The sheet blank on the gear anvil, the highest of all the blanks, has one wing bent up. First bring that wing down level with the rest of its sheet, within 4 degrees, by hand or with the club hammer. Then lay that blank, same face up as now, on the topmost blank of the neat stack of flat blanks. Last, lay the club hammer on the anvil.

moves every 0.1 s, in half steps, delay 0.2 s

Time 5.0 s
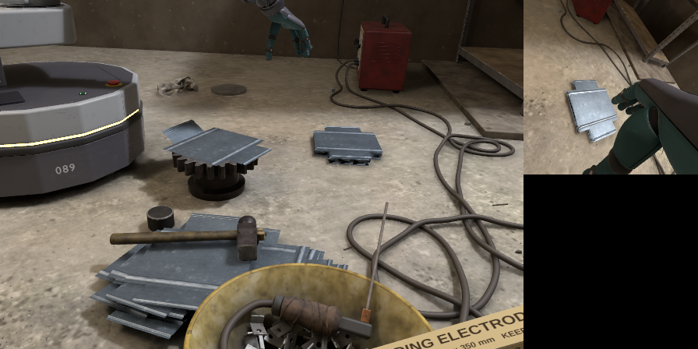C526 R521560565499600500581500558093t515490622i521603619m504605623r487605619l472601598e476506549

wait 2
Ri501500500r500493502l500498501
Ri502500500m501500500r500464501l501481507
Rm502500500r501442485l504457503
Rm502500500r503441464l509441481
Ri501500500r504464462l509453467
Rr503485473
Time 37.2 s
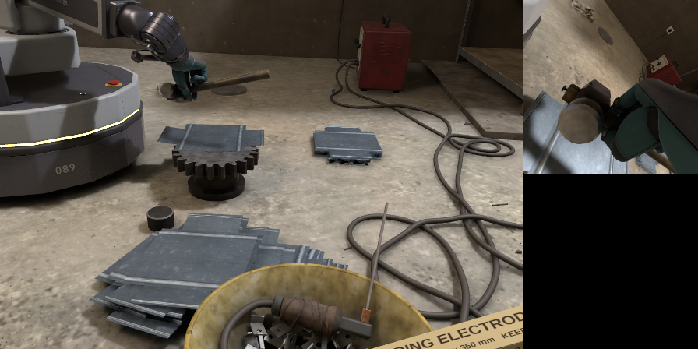C526 R462587542514599502522495597000t519546616i525556621m506547616r492529563l482531557e429532521

R545528604478520513500
R531530604478520511500
R517534599480518511500m500495496
R506546579487512507500i494483493
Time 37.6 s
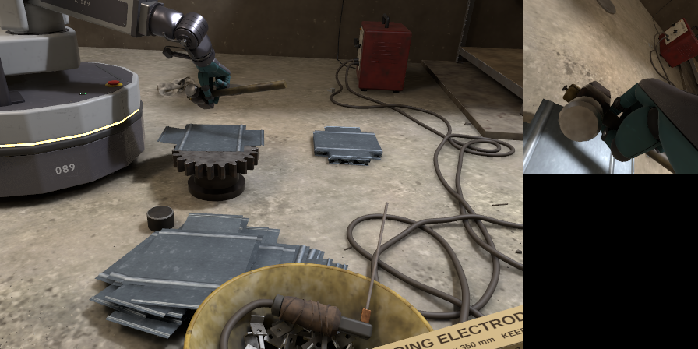C526 R470596562504598483536514592000t519547616i526557622m504547617r492529563l482531557e437535546

R502560553495506503500
R500566527499504502500t502523486i497481493
R501560512t501521487i501477491
R500546500
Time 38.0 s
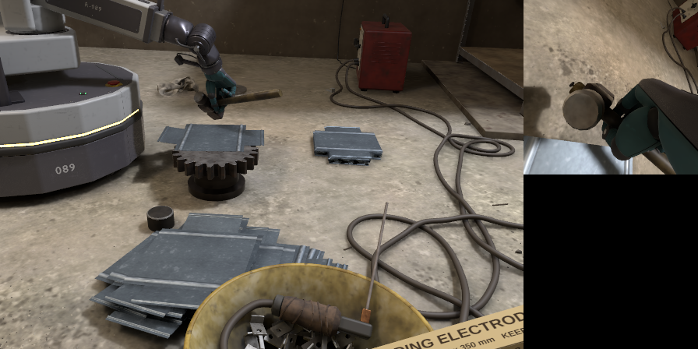C526 R470608571500597477540521589000t519549615i520561622m503547616r492529562l482530556e439544558

R500528490t500522486i496479492
R502512481
R506500474502502501500
R512494471502506501500t500525485i492484494
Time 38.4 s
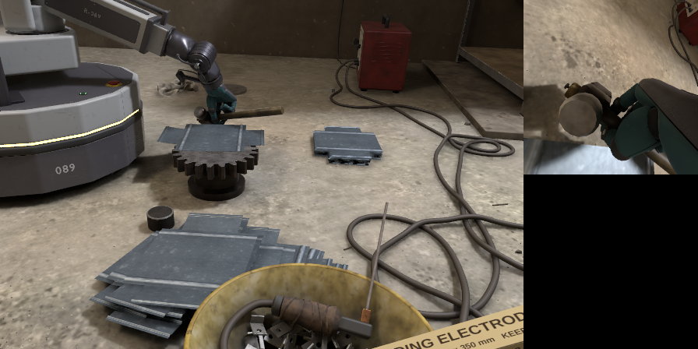C526 R470616570501597478540520589000t520547616i529556621m503547616r492529563l482531557e440551557

R516492472502508501500
R518492471502510501500
R520492471500510502500t499523485i493480492
R520494471500508502500
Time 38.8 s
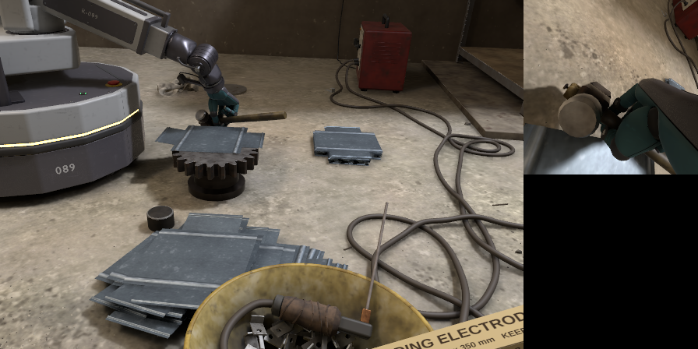C526 R474616562499598478546520587000t520548616i525559622m503547616r492529563l482531557e442551552

R519494469502508501500t500522486i498478491m502494497
R517494469502510501500t501521487i504476491
R518494471500510502500
R515490476500508500500
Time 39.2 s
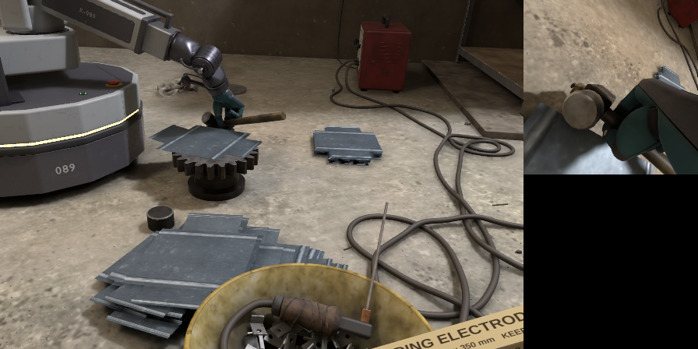C526 R477616557498598478551520584000t518548616i517560622m503547616r492529562l482530556e445552547

R513484485502506500500
R509472496t499522487
R505456503
R499438504
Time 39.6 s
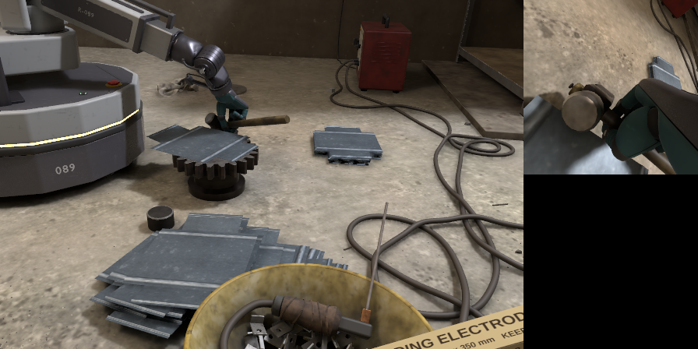C526 R480613553497598478555520581000t518548616i519559622m503547616r492529563l482531556e447550544

R499418502
R487416489506496499500
R468424469513488493500
R451438448518482488500
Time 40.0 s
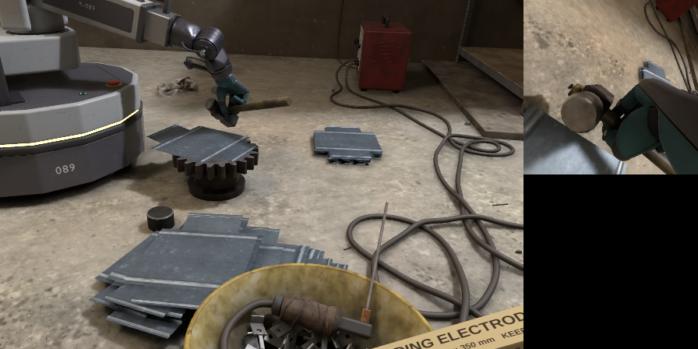C526 R479600552498598479554519582000t517548616i519559622m503547616r492529563l482531556e445538543

R440448436521480485500t498522486m502496497
R436452431523478486500
R437454426525476486500
R437454426525474486500i500479492
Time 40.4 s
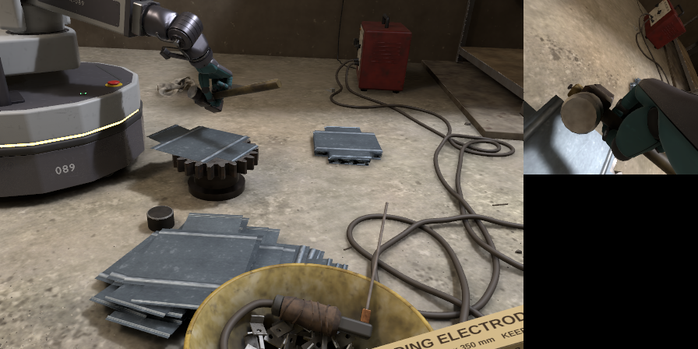C526 R468588540512599494542501591000t517547616i520558622m507548617r492529563l482531557e431532527

R434456429523476484500
R429454433523476484500i499481493
R429456433523476486500i497484494
R451466448517482492500i497485494
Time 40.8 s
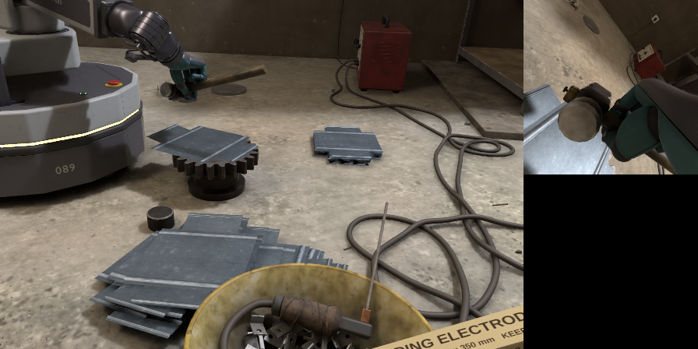C526 R452578524527595517521477595000t517546617i524557622m507547616r492529563l482531557e419531507

R480482476508492498500
hold
R500496500t498525485i496489496
hold
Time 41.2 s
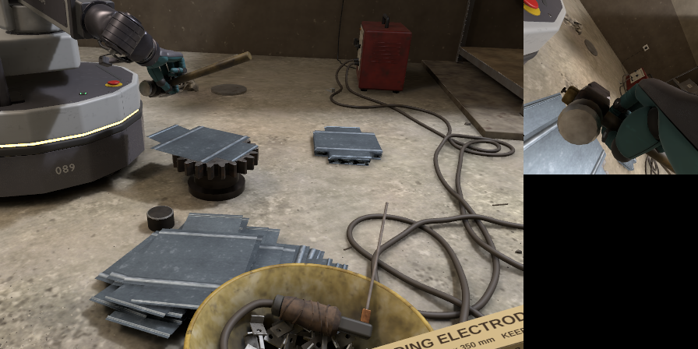C526 R448575520530593523515471595000t517546617i525555621m507547616r492529564l482531557e415531498

R509512502504500509500
R526542506510500516500t499524486i497486495
R537564510515498521500
R540568511516498523500
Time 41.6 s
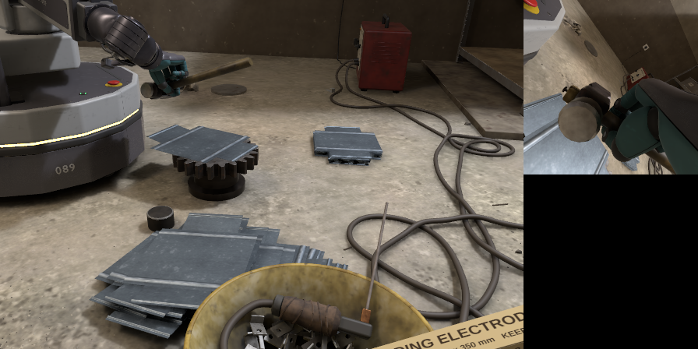C526 R450580520525593526516469594000t517546617i523557622m507547616r492529563l482531557e419535497

R539568509514500523500i497485494m498494496
R541566509514500523500
R537562510513500520500
R532558507512500518500
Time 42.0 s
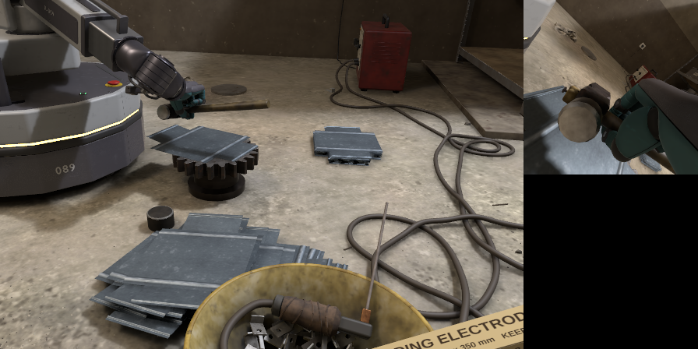C526 R459599524508592538521461590000t517546617i523556621m507547616r492529563l482531557e433552494

R522546505509500512500
R511534502504500507500
R504524499
R501522498
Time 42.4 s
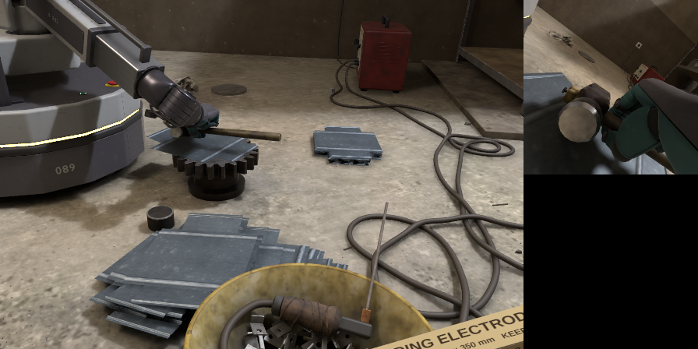C526 R463610525502590543524458587000t517546617i523556621m507547616r492529563l482531557e441565492

R500514498500500502500
hold
Ri498486495m498492495
hold
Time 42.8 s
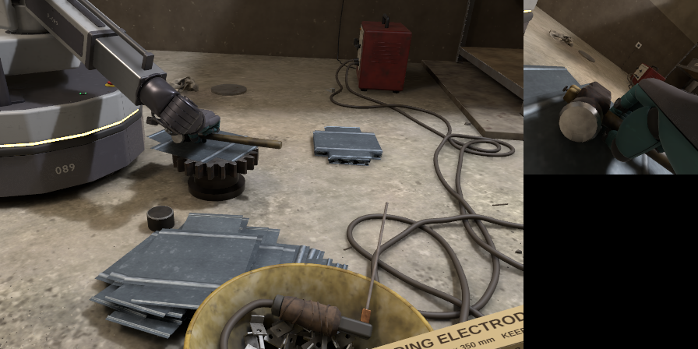C526 R463611525502590544524457587000t517547616i523556621m507548616r492529563l482531557e441567492

hold
R503508497500500502500t499522487i497487495m499493496
R509504494506500501500
R518502490508502500500
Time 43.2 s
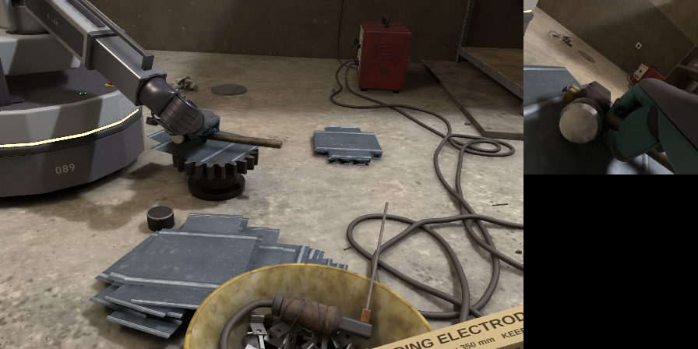C526 R463611525502590544523456587000t517547616i525557622m506548615r492529564l482531557e441568491

R525502486
R527502485
R527502485
R527500485
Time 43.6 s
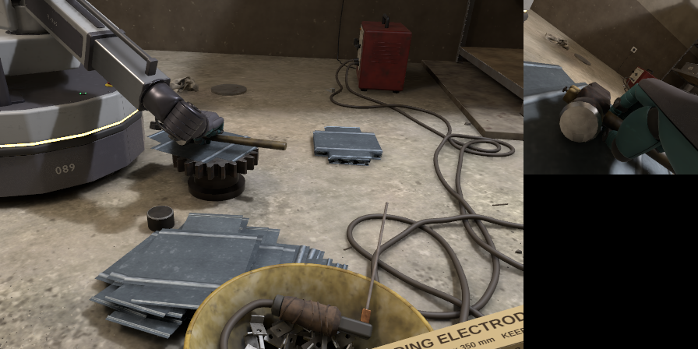C526 R467611522503588548523453585000t517547616i524556621m506548615r492529564l482531557e445569488

R527500485
R522492489
R515478492
R500458498498500500500
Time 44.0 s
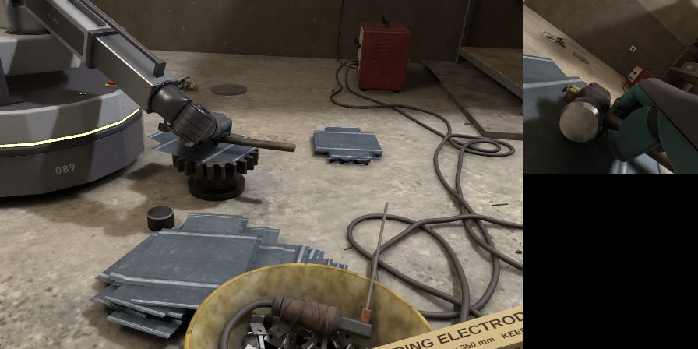C526 R473611519503588548524453585000t517546616i524556621m506547616r492529564l482531557e450569485

R481438505493502496500t501525485i497489496m499494497
R462426511488504491500
R446416515483504488500
R436412517482504484500i497488496m498492494
